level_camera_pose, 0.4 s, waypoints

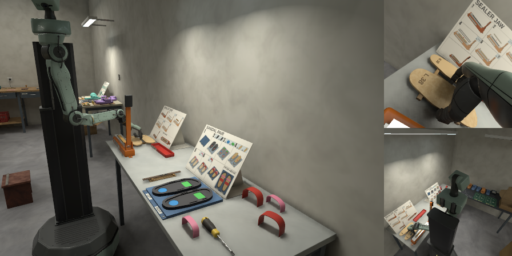R -455 619 1917, 0 100 0, 88 0 48, 50, tips 19 8 148, 19 102 148, 8 52 89, -13 48 80. Base. Camera 644, 0 26 97, 100 -1 0
R386655729500600500588500548050t500500500i500500500m500500500r500500500 B500500500

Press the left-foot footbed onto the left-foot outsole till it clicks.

R386655729500600500588500548033t501515500i501491502m500500496r500500496
